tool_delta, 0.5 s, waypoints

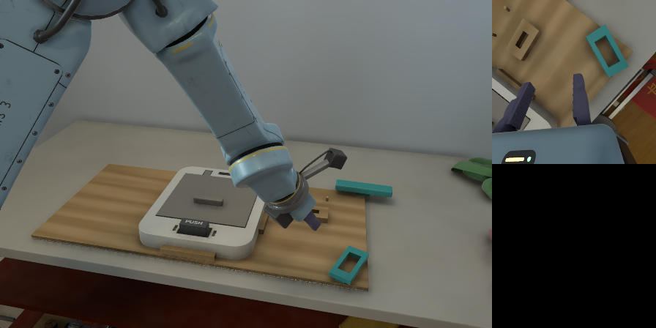R 112 417 593, 50 80 35, 57 0 -82, 57. Base. Camera 507, 0 46 89, 100 -1 0

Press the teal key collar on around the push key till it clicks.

R525590522524500468499 B500500500
